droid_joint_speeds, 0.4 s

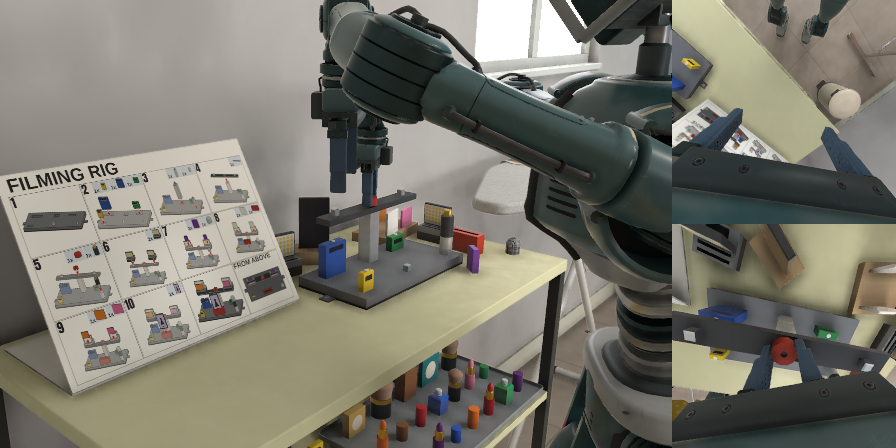R joints 99 80 -100 89 -88 89 17, 424 -503 162, 0 0 -100, -13 -99 0, 31. L joints 113 12 -89 87 -67 97 -103, 417 -12 323, 0 0 -100, 0 100 0, 110. Torso joints 486. Base. Camera 296 927 534, 13 -95 -29, -99 -14 1

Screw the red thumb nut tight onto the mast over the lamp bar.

[0.04, 0.00, -0.06, 0.01, 0.01, -0.02, 2.01, 0.77, -0.01, 0.00, 0.00, 0.01, -0.01, -0.01, 0.00, 0.00, 0.004, 0.000, 0.000, 0.000]
